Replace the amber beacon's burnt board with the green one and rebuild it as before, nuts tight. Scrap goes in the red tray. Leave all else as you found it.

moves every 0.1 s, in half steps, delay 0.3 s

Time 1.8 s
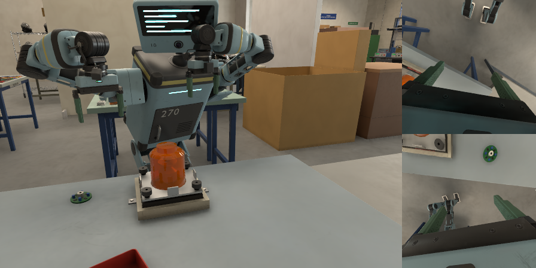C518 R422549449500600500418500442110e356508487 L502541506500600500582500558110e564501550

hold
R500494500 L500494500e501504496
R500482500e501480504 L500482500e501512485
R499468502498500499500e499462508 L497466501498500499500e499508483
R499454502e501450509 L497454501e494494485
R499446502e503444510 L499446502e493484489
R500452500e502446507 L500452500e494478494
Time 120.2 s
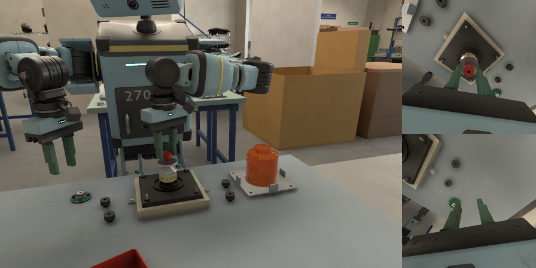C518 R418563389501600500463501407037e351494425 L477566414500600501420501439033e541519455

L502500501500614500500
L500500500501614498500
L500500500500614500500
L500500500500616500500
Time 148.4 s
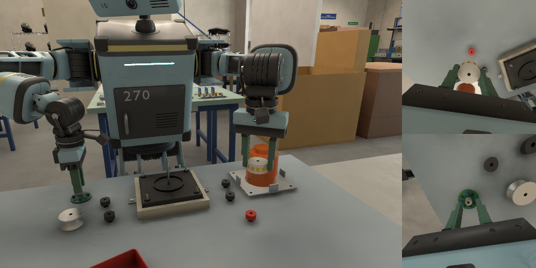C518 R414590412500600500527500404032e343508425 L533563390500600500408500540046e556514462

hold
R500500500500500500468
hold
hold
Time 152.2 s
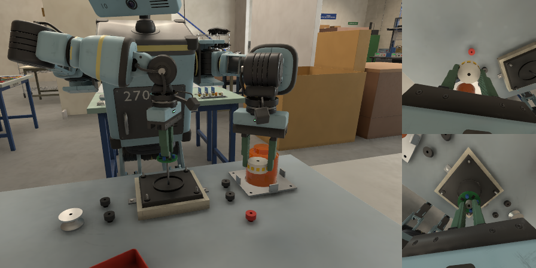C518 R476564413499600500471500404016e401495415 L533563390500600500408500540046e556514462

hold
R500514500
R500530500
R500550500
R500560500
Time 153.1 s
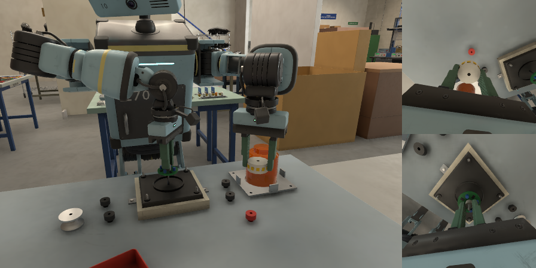C518 R476575413499600500471500404016e402501414 L533563390500600500408500540046e556514462

R500508500e498504499
R500504500e498500499
hold
hold
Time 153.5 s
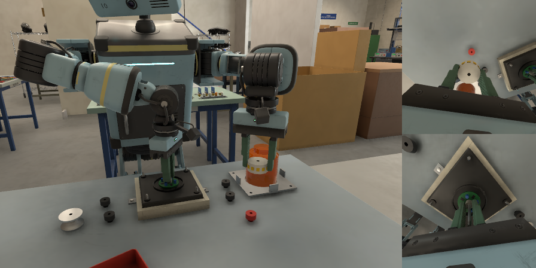C518 R476583413499600500471500404016e403505414 L533563390500600500408500540046e556514462

R500502500500500500516
hold
hold
hold
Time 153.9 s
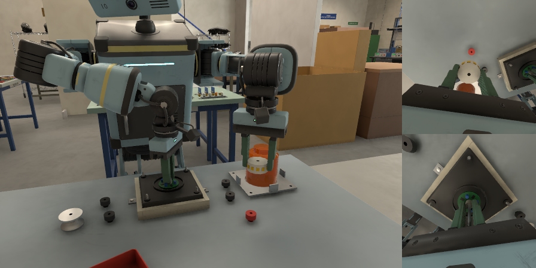C518 R476584413499600500471500404016e403505414 L533563390500600500408500540046e556514462

R500496500
R500480500
R500458500 L497500501
R498430499 L482500509500502500500
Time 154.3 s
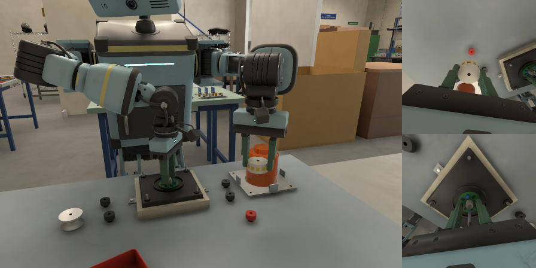C518 R476584413499600500471500404032e403505414 L533563390500600500408500540046e556514462

R495412496500500500539e487450506 L463500517500506500500
R475428485 L432500532500512500500
R450460473 L407500544500516500500
R423500459 L392504550502518501500
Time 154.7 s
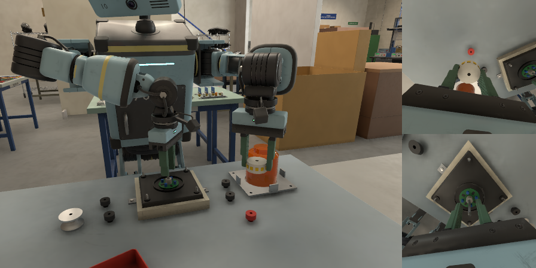C518 R476575413499600500471500404032e401501414 L532563390500600500409500541046e557514462

R406522447e415510496 L390500549502518501500
R397536444e409516501 L390500551502518501500
R395536443e411518506 L392500552502518501500
R395536443e416520510 L392500552500518500500
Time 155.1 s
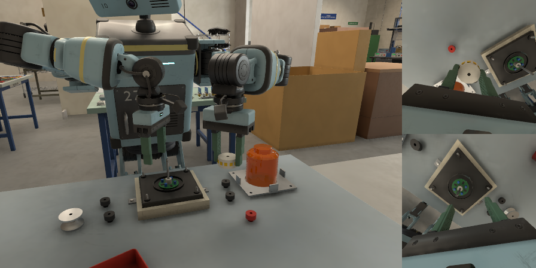C518 R469565409500600500471500404071e391496414 L516564397500600500413501549046e555515462

R397536444e422520514 L397500548500516500500
R398536444e427524515 L423500535502512501500
R404532446e435520518 L450500523501508503500
R427526459e455514514 L477500511499504502500
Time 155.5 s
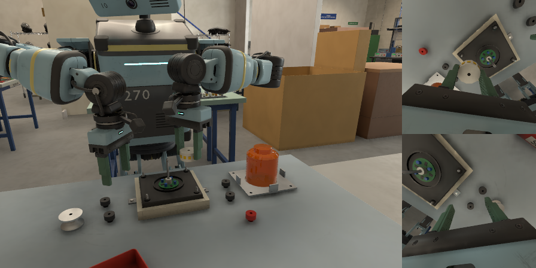C518 R444573395500600500471500404071e372500415 L489564409501600500421500562046e548516457

R453516471
R477508488
hold
R500500500
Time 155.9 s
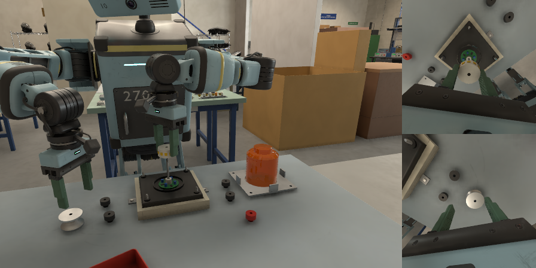C518 R424580384500600500471500404071e358504418 L477564414500600500425500567046e542516454

hold
hold
hold
hold
R500514500 L500508500
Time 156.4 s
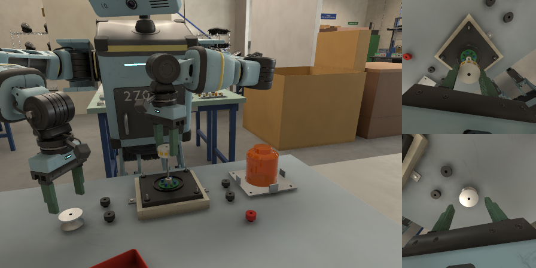C518 R421581382500600500471500404071e357505418 L477564414500600500426500567046e542516454

R502534501 L500514500
R502554501 L500516500
R500562500498500499500 L500512500
R499554502 L499510502
R500536500e508512496 L499508502
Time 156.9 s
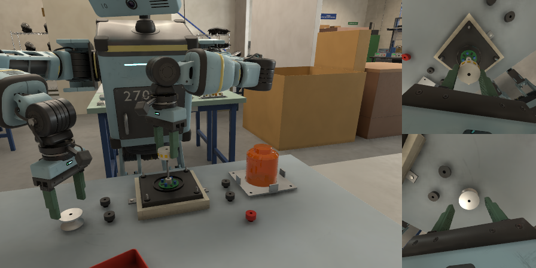C518 R421586382499600500471500404071e357507418 L477566414500600500425500567046e542517454

R500516500 L500506500
hold
R500500500
hold
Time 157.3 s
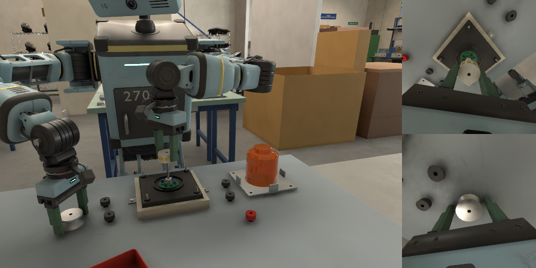C518 R421596382499600500471500404071e359512417 L477568414500600500425500567046e542518454

R500500500500500500460
R500500500500500500460
R500500500500500500460
R500500500500500500460
R500500500500500500490
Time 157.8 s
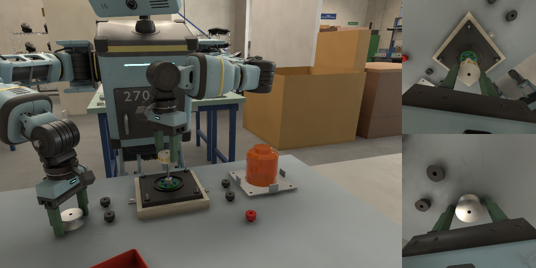C518 R421596382500600500471499404067e359512417 L477568414500600500425500567046e542518454

R500500500500500500490
R500500500500500500490
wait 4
L500516500
L500536500
L500552500
L500556500
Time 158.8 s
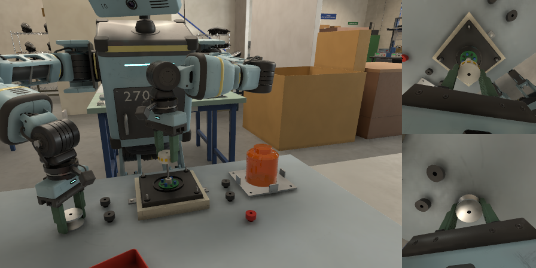C518 R421596382500600500471499404049e359512417 L477568414500600500425500567046e542518454

L500546500
L500528500
L500512500
hold
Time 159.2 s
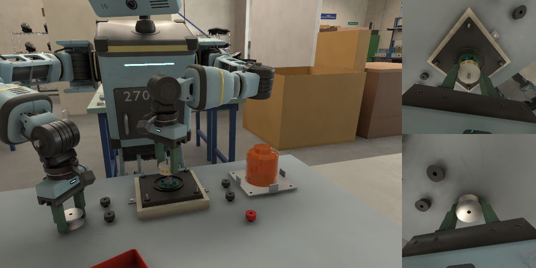C518 R421596382500600500471499404049e359512417 L477578414500600500426500567046e542524455

hold
L499500502500500500523
hold
hold
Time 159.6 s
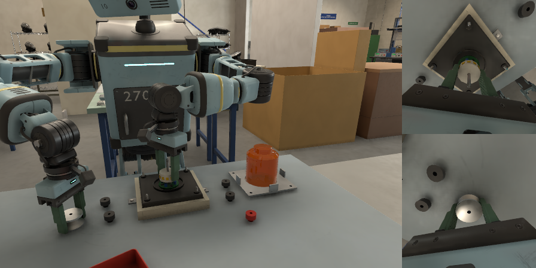C518 R421596382500600499471499404049e359512417 L477581414500600500425500567046e542526455

hold
R500488500 L501490498
R500466500 L501472498
R515442507 L500446500
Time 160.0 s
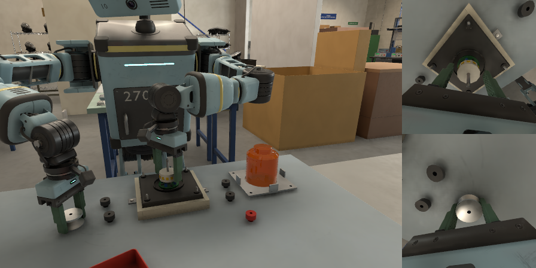C518 R421596382500600500471499404049e359512417 L477582414500600500426500567069e542526455

R539424522 L502420501
R569424538e537456491 L515418492500500500468
R592440552e558462486 L536444482500498500500
R605456557502498501500e573474483 L560484467502494501500
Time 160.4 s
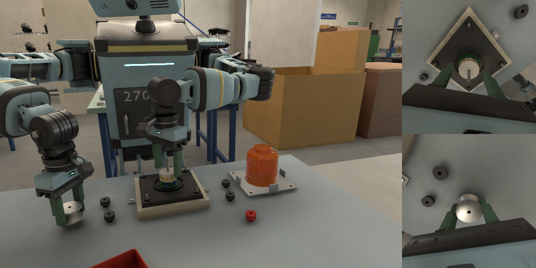C518 R422589383500600499471499404049e358509417 L477576414500600500425500567069e542523455

R609460558e579480485 L581520454502490501500
R613456559e586476489 L594540445500488500500
R610456561500498500500e590474495 L599546445498490499500
R605458559e589476500 L598544447498490499500
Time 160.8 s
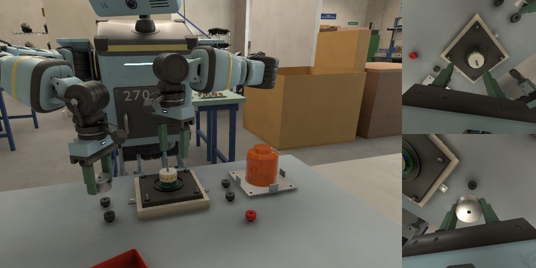C518 R440576393499600500472499404049e369501415 L484564410500600500424500565069e545516456

R602460556e591478505 L601544444499490497500
R580474544 L597546444499490497500
R548496527 L596544446498490499500
R521506511 L581536454498490499500
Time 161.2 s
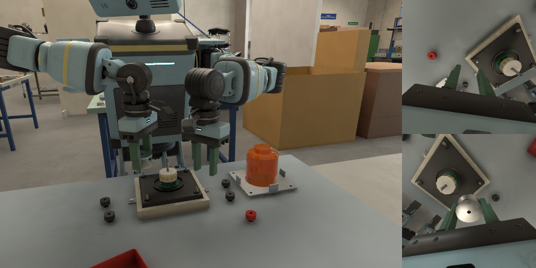C518 R461568405499600500473499404049e389496414 L503571401500600501420499560039e552520460

L556526466
R500502500 L530514481500498500500
hold
L501502498
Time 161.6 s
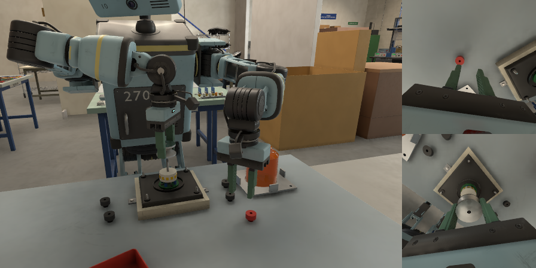C518 R476564413499600500473500404049e400495415 L526582389500600501415500552037e552523460

hold
L500500500
hold
hold
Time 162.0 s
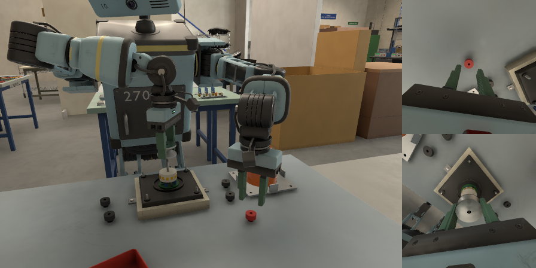C518 R476565413500600500473500404049e400495415 L530584387500600501414499552037e551524460

hold
R500506500 L500510500
R500512500 L498522499
R500516500 L498534499
R500512500 L500540500
R500510500 L500536500
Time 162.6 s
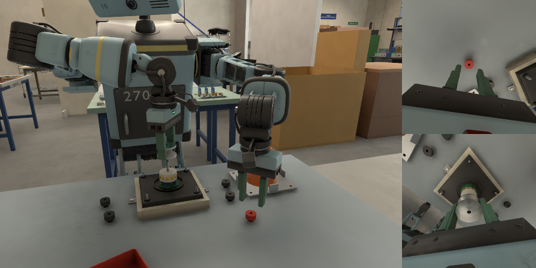C518 R476565413500600500473500404049e400496415 L530585387500600501414500552037e551524460

R500510500 L500526500
L500514500
hold
hold
